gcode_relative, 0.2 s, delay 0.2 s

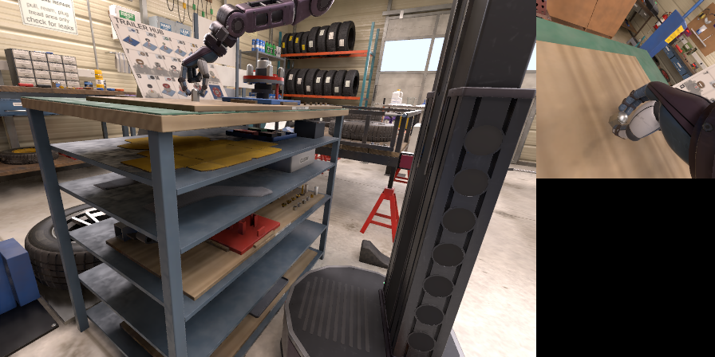R 548 78 899, 1 0 -100, 96 27 1, 25, tips 12 21 105, 20 57 106, 6 58 105, -9 33 56, -18 33 50. Base. Camera 126 707 891, 29 -91 -30, -95 -32 5

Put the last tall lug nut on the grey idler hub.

G91 G1 X0.0 Y0.0 Z0.0 A0.0 B0.0 C0.0 S14.6
M100 (thumb) 0.0 -3.1 -0.4
M100 (index) 0.1 -0.8 0.1
M100 (middle) 0.0 -3.2 0.0
